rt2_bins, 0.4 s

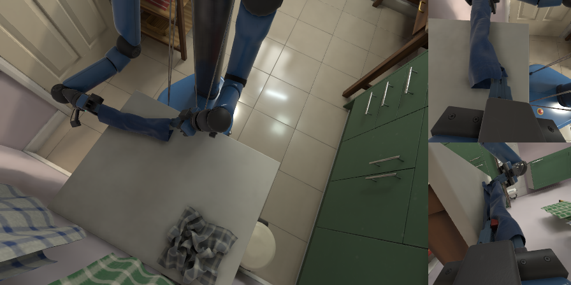R 467 -120 815, -5 100 1, 14 -1 99, 28. L 387 91 822, 11 -72 -68, -99 1 -17, 2. Base. Camera 606 305 1521, -30 -6 -95, -44 89 8

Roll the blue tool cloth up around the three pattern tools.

0 128 128 128 128 128 128 191 143 134 116 128 139 128 255 128 128 128
